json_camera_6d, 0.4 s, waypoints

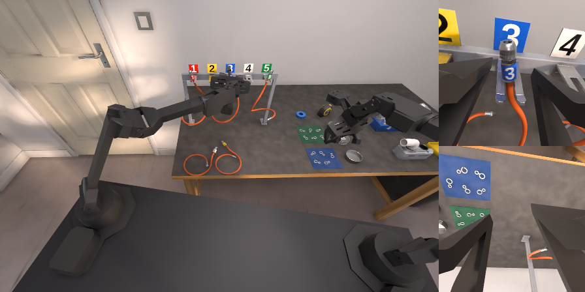R 392 -25 643, -8 42 90, -91 33 -24, 40. L 48 -289 769, 7 -59 81, 99 13 0, 40. Camera 1504, 0 -66 -75
{"right": {"position": [0.392, -0.025, 0.643], "rotation": [0.402, 0.842, -0.360, -0.912, 0.334, -0.237], "gripper": 0.040}, "left": {"position": [0.048, -0.289, 0.769], "rotation": [0.107, -0.800, -0.590, 0.991, 0.131, 0.003], "gripper": 0.040}}

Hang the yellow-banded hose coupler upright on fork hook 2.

{"right": {"position": [0.392, -0.025, 0.643], "rotation": [0.403, 0.842, -0.359, -0.912, 0.336, -0.236], "gripper": 0.039}, "left": {"position": [0.043, -0.241, 0.735], "rotation": [0.069, -0.868, -0.492, 0.994, 0.104, -0.045], "gripper": 0.040}}
